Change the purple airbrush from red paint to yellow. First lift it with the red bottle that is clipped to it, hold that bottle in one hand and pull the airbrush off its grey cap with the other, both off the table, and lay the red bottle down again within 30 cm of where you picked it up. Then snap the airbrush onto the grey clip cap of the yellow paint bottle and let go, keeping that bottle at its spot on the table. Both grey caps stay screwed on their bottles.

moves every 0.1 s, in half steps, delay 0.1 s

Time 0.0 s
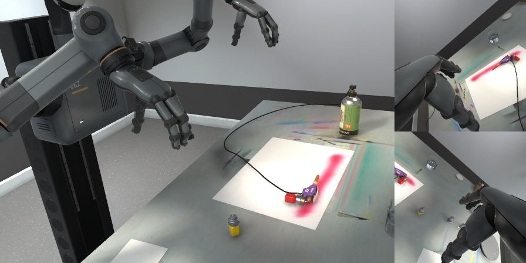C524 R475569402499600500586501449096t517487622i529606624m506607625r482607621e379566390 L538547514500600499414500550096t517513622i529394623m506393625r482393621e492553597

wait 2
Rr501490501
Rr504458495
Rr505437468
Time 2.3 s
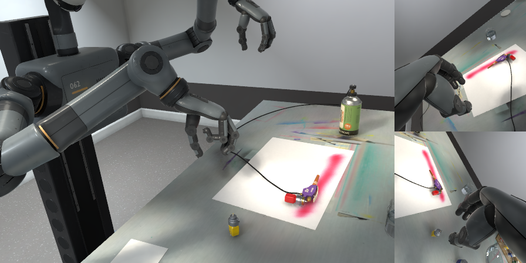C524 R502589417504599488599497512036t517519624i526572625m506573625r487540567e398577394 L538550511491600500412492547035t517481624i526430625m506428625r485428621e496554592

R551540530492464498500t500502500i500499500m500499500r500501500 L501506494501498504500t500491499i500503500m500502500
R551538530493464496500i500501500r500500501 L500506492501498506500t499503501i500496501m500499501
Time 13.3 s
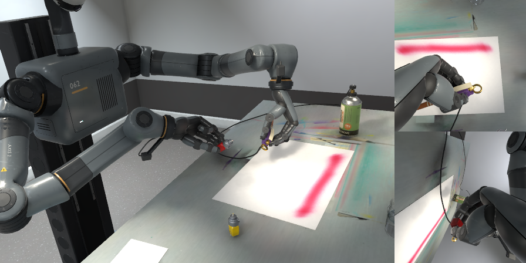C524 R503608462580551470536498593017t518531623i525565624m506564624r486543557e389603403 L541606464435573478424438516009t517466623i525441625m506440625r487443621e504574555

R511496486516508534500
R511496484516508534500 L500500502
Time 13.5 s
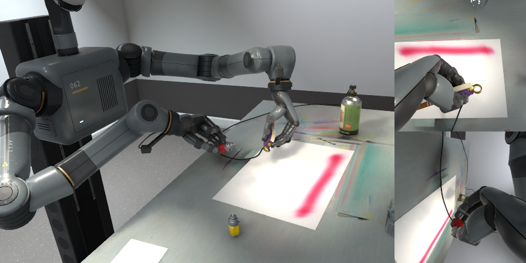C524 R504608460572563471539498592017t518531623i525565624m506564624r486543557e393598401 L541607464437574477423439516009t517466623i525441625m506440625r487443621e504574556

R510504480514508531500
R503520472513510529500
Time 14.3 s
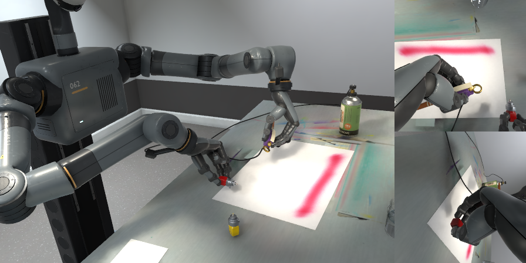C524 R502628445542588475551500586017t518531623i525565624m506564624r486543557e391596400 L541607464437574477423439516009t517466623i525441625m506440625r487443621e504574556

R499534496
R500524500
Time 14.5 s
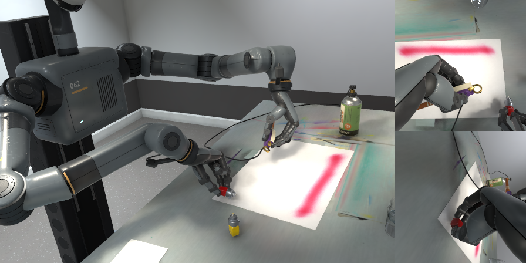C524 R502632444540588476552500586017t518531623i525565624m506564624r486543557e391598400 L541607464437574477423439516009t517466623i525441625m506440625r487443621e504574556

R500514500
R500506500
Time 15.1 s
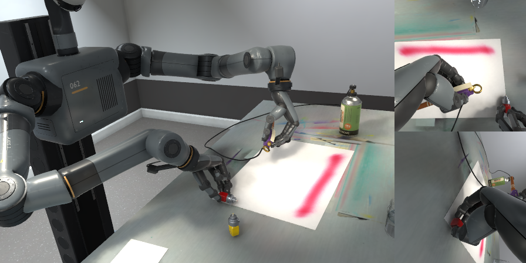C524 R502635445541588476552500586017t518531623i525565624m506564624r486543557e390598401 L541607464437574477423439516009t517466623i525441625m506440625r487443621e504575556

R461490503
R446492504t503531487
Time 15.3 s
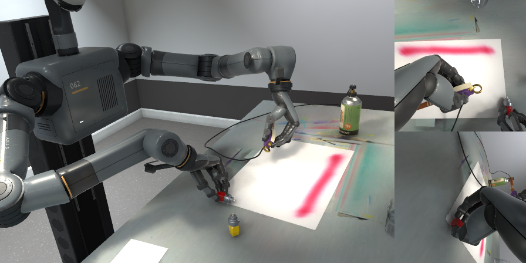C524 R499634445541588476552500586017t518531623i525565624m506564624r486543557e386598400 L541607464437574477423439516009t517466623i525441625m506440624r487444621e504575556

R447500502
R457506502e460504498
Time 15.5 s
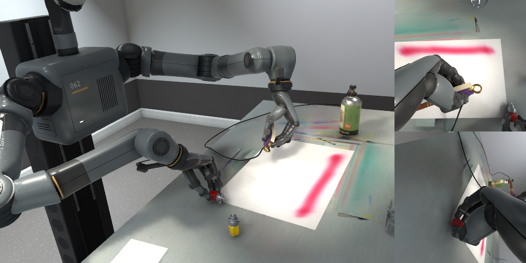C524 R492633445541588476552500586017t517531623i525565624m506564624r486543557e381597399 L541607464437574477423439516009t517466623i525441625m506440624r487444621e504574556

R473510503
R485510501
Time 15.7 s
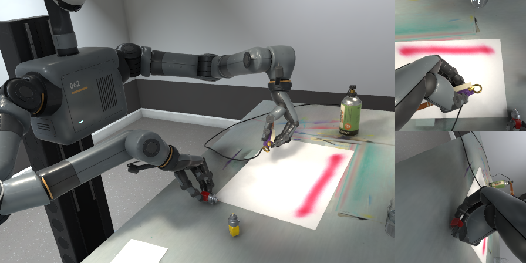C524 R488634445541588476552500586017t517531623i525565624m506565624r486543557e377598399 L541607464437574478423439516009t517466623i525441625m506440624r487444621e504575556

R494506501
hold
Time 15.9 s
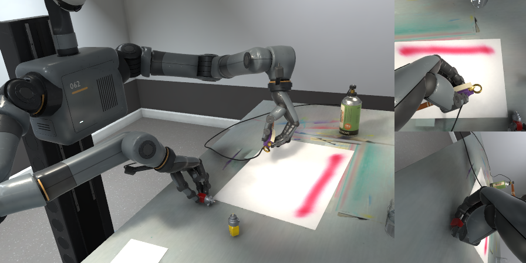C524 R487635445541588476552500586017t517531623i525565624m506565624r486543557e376598399 L541607464437574477423439516009t517466623i525441625m506440624r487444621e504575556

hold
hold
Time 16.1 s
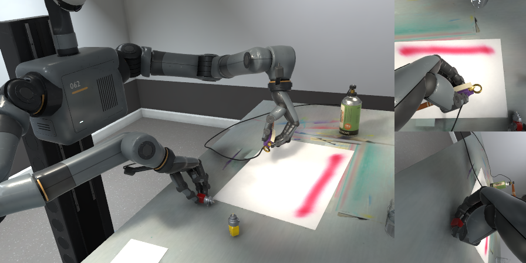C524 R487635445541588476552500586017t516531623i525565624m506565624r486543557e377598399 L541607464437574477423439516009t517466623i525441625m506440624r487444621e504575556

Rt502516495i499491497m500492497
Rt500501500i500499500m500499500
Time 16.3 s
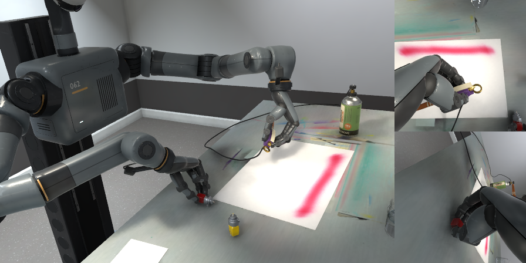C524 R487635445541588476552500586017t516531623i525565624m506565624r486543557e377598399 L541607464437574477423439516009t517466623i525441625m506440624r487444621e504575556

Rt500499500i500501500m500501500
Rt500499500i500502500m500502500
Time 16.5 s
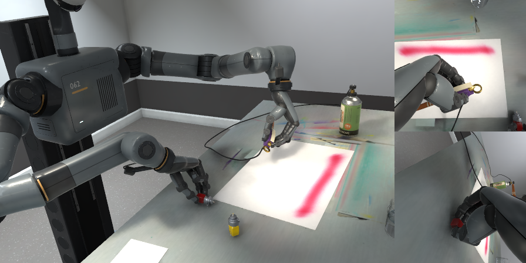C524 R487635445541588476552500586020t516529624i525566624m506565625r486543557e377598399 L541607464437574477423439516009t517466623i525441625m506440624r487444621e504575556

Rt500499500i500502500m500502500
Rt500498500i500503500m500503500
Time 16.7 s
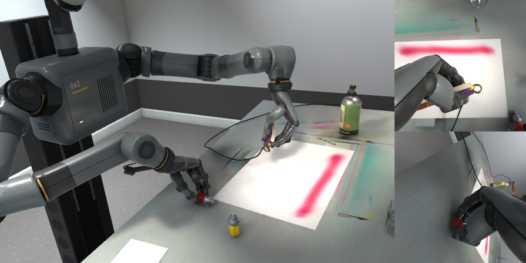C524 R487635445541588476552500586022t516528624i525567624m506567625r486543557e377598399 L541607464437574477423439516009t517466623i525441625m506440624r487444621e504575556

Rt500492500i501507500m500506500r500499504
Ri500505500m500505500r500499505
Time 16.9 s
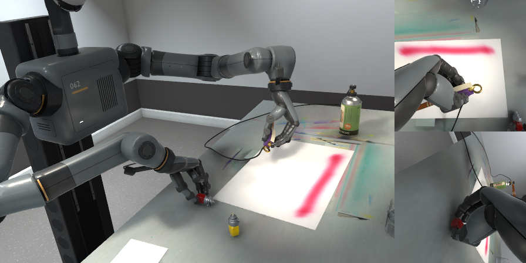C524 R487636445541588476552500586026t516527624i526569624m506569625r486543557e377598399 L541607464437574477423439516009t517466623i525441625m506440624r487444621e504575556

Rt500495500i500502500r500499505
Rr500499505
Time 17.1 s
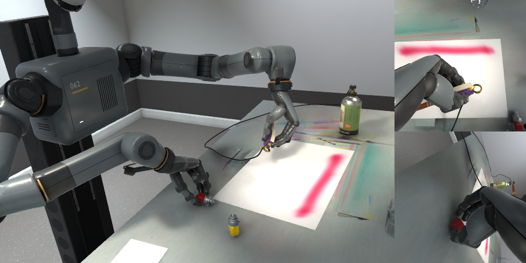C524 R487636445541588476552500586035t516521624i526573625m506572625r487542561e377598399 L541607464437574477423439516009t517466623i525441625m506440624r487444621e504575556

R498492502r500499504 L495500495498500498500
R491482504r500499503 L489500486498498491500
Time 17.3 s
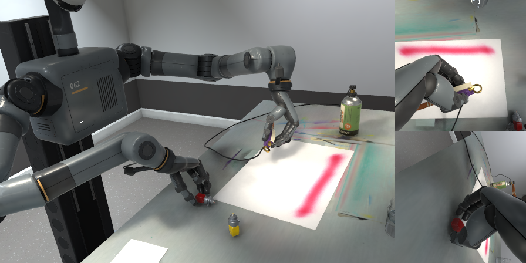C524 R487635445541588476552500586036t516521624i526573624m506573625r487541564e377598399 L541607464437574477422439516009t517466623i525441625m506440624r487444621e504575556

R484468507r500499502 L477502473497494485500
R478452506 L463502458494492478500
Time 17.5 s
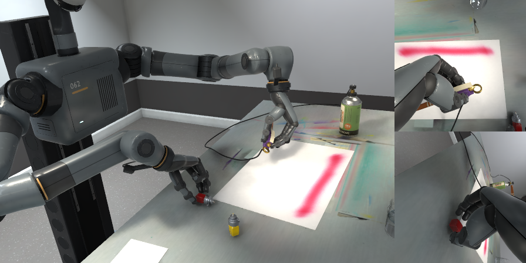C524 R486633446541588475552500586036t516520624i526573624m506573625r487541566e376597398 L540607462440577476420442516009t517466623i525441625m506440624r487444621e504576556

R481444492502502502500 L454502446491492472500t504470487i498519492r500505498e497510504
R490446467505504507500 L449504439490490467500e497512495
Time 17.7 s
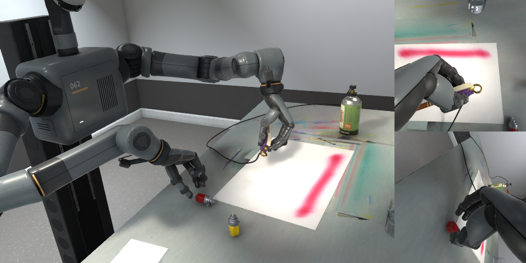C524 R483627446541588476552500585036t516520624i526573624m506573625r487540566e375593396 L535607457449581472414451514009t517466623i525441625m506440624r487444621e504577557

R501456441506506509500 L449506439490490467500e497514485
R510462416506510509500 L447506437490490469500e497512475
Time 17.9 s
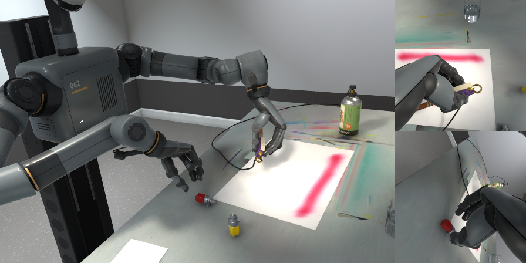C524 R483621442538590477554500584036t516520624i526573624m506573625r487540566e374588394 L530608450460586468408462512009t517466623i525441625m506440624r487444621e503578555

R516466407508510510500 L449504439490490469500
R517464405508510510500 L447506439490490467500
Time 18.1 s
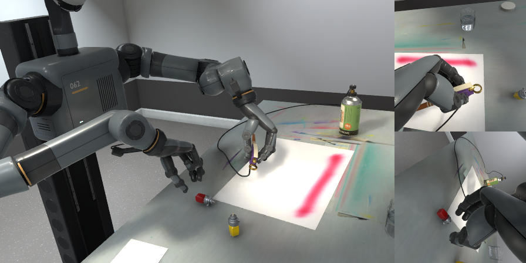C524 R484617432533592478557499582036t516520624i526573624m506573625r487540566e373584393 L525609443472589463404474510009t517466623i525441625m506440624r487444621e503580551

R517464405508510510500 L449508439492492470500
R517466405506510509500 L454510442492492476500
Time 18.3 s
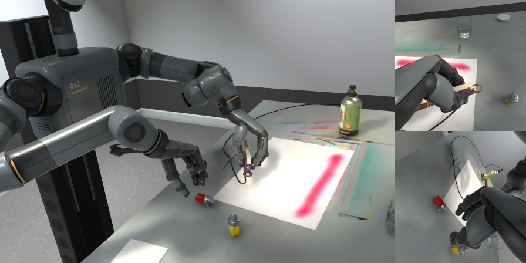C524 R486614421529593480560499580036t516520624i526573624m506573625r487540566e374581392 L519610436485590460401486507009t517466623i525441625m506440624r487444621e502581546

R517466403506510511500 L463518448493494482500
R517466405508510512500 L472524454
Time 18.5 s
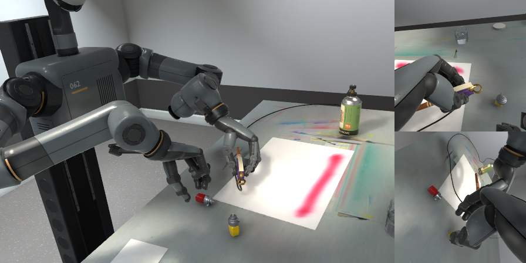C524 R487610411525595481563499578036t516520624i526573624m506573625r487540566e377579392 L515611429493590457400495505009t517466623i525441625m506440624r487444621e500583540

R518466410506510509500 L477528459499498496500e487504461
R516468418506510509500 L481528462
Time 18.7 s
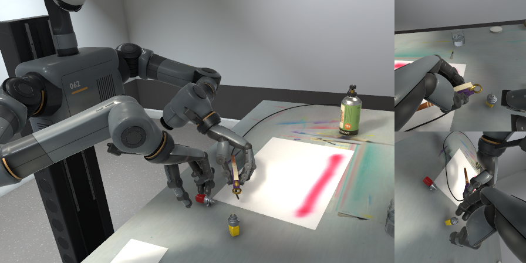C524 R489606400520597484566499575036t516520624i526573624m506573625r487540566e380577391 L512614424496590456400497504009t517466623i525441625m506440624r487444621e498584535

R511474433505508507500 L486522469
R507484454503504505500 L490516480
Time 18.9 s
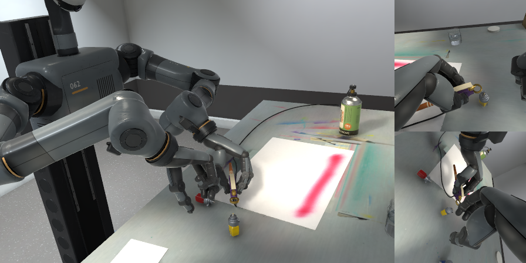C524 R490603392516598486568499573036t516520624i526573624m506573625r487540566e384575391 L510617420497590456400498504009t517466623i525441625m506440624r487444621e497584532

R502492478 L494508489
hold
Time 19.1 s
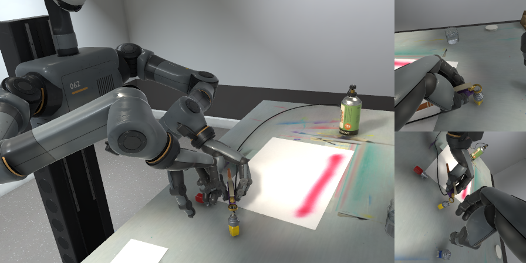C524 R491602388515598487569499573036t516520624i526573624m506573625r487540566e386575391 L510619418497590456400498504009t517466623i525441625m506440624r487444621e496585530

R500498500
hold
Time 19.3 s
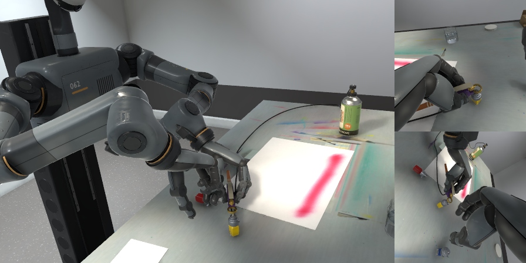C524 R491602387515598486569500573036t516520624i526573624m506573625r487540566e386575391 L509619418497590456400498504009t517466623i525441625m506440624r487444621e496585530

hold
L502504502
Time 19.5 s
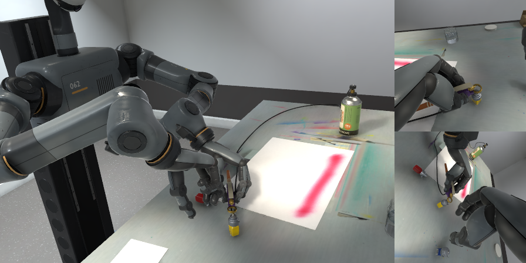C524 R491602387515598486569500572036t516520624i526573624m506573625r487540566e386575391 L509619418497590456400498504009t517466623i525441625m506440624r487444621e496585530

L502508502498500502500
L502510502
